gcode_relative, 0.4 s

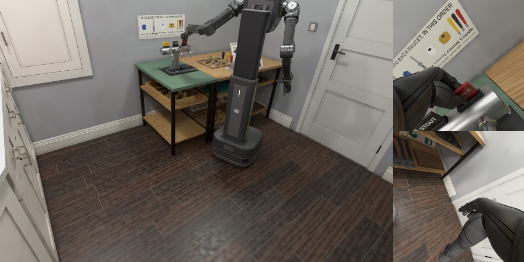R 162 -301 720, -7 -18 -98, 99 13 -9, 81, tips 13 -10 103, 18 89 104, 3 90 105, -11 90 102, -24 88 86. L 62 756 1015, 11 23 -97, -32 -91 -25, 1, tips 13 -33 105, 20 -46 106, 6 -47 105, -9 -36 47, -18 -35 43. Base. Camera -1875 -669 1515, 71 45 -55, 56 -83 5

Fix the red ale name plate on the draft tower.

T2 G91 G1 X0.6 Y-1.7 Z-1.9 A-1.2 B-0.7 C-0.6 S0.0
